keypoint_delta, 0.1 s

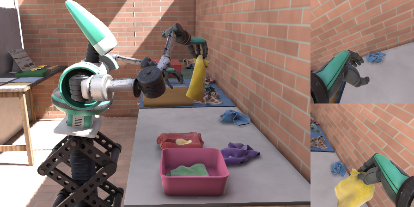R 215 187 1518, 34 91 25, 72 -42 54, 1, tips 15 36 125, 22 52 126, 1 52 126, -12 44 120, -27 49 109. L 119 382 1810, 44 87 -23, -89 40 -22, 50, tips 15 -14 124, 21 -80 125, 4 -80 125, -12 -80 121, -28 -82 110. Base. Camera 600, -1 27 96, 100 2 0

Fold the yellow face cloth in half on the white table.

R496505519504497504498500500t504540480i496475488m504487493r500499499l500500500 L494499501498501497506497501t500500500i500500500m500500500r500500500l500500500 B500500500
